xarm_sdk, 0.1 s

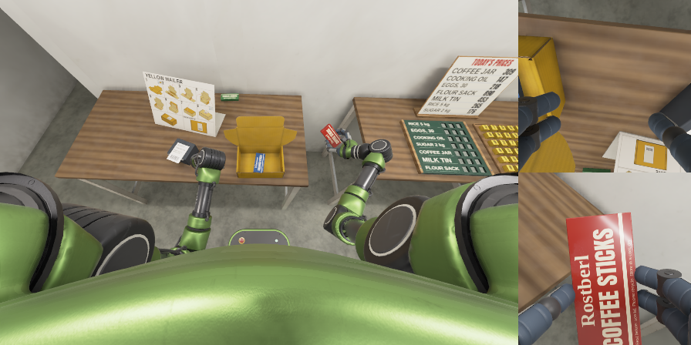R 609 -373 183, 87 27 -42, 47 -71 51, 50, tips 0 -33 145, 12 34 147, -12 34 146. L 459 224 179, 37 -4 -93, 4 100 -2, 77, tips 0 48 145, 12 -47 146, -12 -46 147. Base. Head 0 66. Camera 93 -1 910, 41 0 -91, 0 -100 0
right.set_servo_cartesian([608.8, -373.5, 183.4, 129.2, -48.4, 76.1])
right.set_gripper_position(337)
right.move_thumb(0.0, -33.4, 145.2)
right.move_index(11.5, 33.7, 146.7)
right.move_middle(-11.5, 33.7, 146.4)
left.set_servo_cartesian([458.9, 224.4, 179.0, -178.7, 21.9, 178.1])
left.set_gripper_position(518)
left.move_thumb(0.0, 47.6, 145.2)
left.move_index(11.5, -46.6, 146.3)
left.move_middle(-11.5, -46.2, 146.6)
base.move(0.0, 0.0, 0.0)
head.move(0.0, 66.0)

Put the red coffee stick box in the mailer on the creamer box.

right.set_servo_cartesian([606.3, -330.7, 173.8, 128.3, -40.9, 85.3])
right.set_gripper_position(237)
right.move_thumb(0.0, -24.7, 143.8)
right.move_index(11.5, 25.9, 145.6)
right.move_middle(-11.5, 26.1, 145.3)
left.set_servo_cartesian([458.8, 223.9, 179.3, -178.7, 21.9, 178.1])
left.set_gripper_position(520)
left.move_thumb(0.0, 47.8, 145.2)
left.move_index(11.5, -46.2, 146.3)
left.move_middle(-11.5, -46.9, 146.5)
base.move(-0.2, 0.0, 0.0)
